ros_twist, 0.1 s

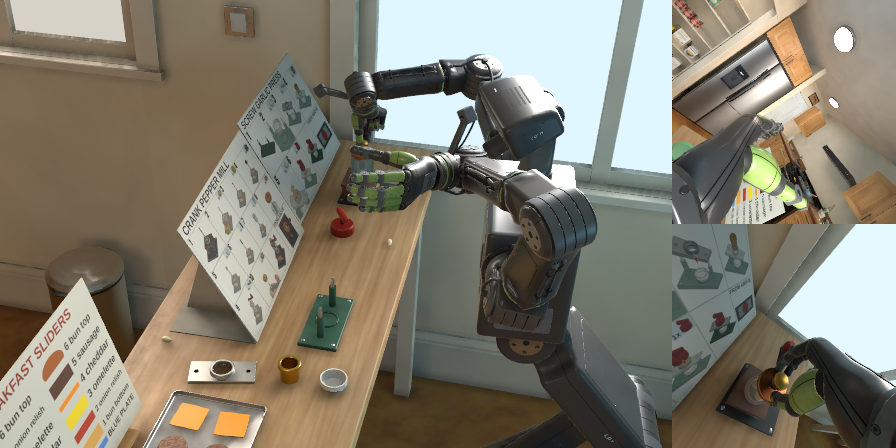R 408 -507 157, 0 0 -100, -9 -100 0, 30, tips 14 24 125, 24 69 125, 6 68 126, -10 43 56, -22 42 51. L 321 252 536, 98 11 17, 13 -99 -9, 96, tips 15 12 123, 21 -106 124, 4 -106 125, -13 -107 122, -28 -104 102. Base. Camera 156 1522 1291, 13 -82 -56, -99 -16 1

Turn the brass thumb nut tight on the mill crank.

right_twist: {linear: {x: -0.004, y: -0.012, z: 0.006}, angular: {x: 0.03, y: 0.00, z: 2.07}}
right_gripper: {position: 0.031}
right_thumb: {thumb_x: 0.000, thumb_y: 0.000, thumb_z: 0.000}
right_index: {index_x: 0.000, index_y: 0.000, index_z: 0.000}
right_middle: {middle_x: 0.000, middle_y: 0.000, middle_z: 0.000}
right_ring: {ring_x: 0.000, ring_y: -0.012, ring_z: 0.036}
right_little: {little_x: 0.010, little_y: -0.012, little_z: 0.034}
left_twist: {linear: {x: -0.003, y: -0.004, z: 0.001}, angular: {x: 0.00, y: 0.00, z: 0.00}}
left_gripper: {position: 0.096}
left_thumb: {thumb_x: 0.000, thumb_y: 0.000, thumb_z: 0.000}
left_index: {index_x: 0.000, index_y: 0.000, index_z: 0.000}
left_middle: {middle_x: 0.000, middle_y: 0.000, middle_z: 0.000}
left_ring: {ring_x: 0.000, ring_y: 0.000, ring_z: 0.000}
left_little: {little_x: 0.000, little_y: 0.000, little_z: 0.000}
cmd_vel: {linear: {x: 0.000, y: 0.000}, angular: {z: 0.00}}
